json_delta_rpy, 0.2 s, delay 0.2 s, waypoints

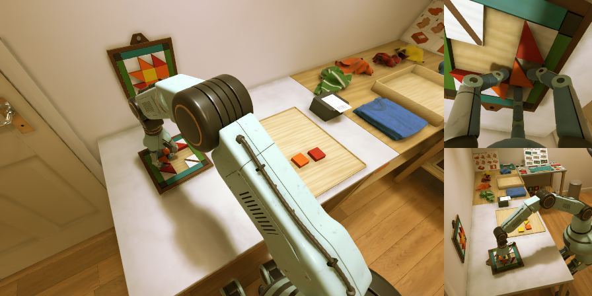R 574 180 36, 0 2 -100, 10 99 2, 36, tips 0 -26 147, 22 13 146, -22 13 147. Base. Camera 45 177 664, 58 -27 -77, -43 -90 0

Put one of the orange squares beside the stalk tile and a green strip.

{"arm": {"position": {"x": -33.9, "y": -50.4, "z": 32.4}, "grip": 0.39, "thumb": {"thumb_x": 0.0, "thumb_y": -9.9, "thumb_z": -0.2}, "index": {"index_x": 9.0, "index_y": 5.0, "index_z": 0.0}, "middle": {"middle_x": -8.7, "middle_y": 4.9, "middle_z": -0.2}}, "base": {"forward": -0.1, "left": -0.1, "turn_left": 0.0}}
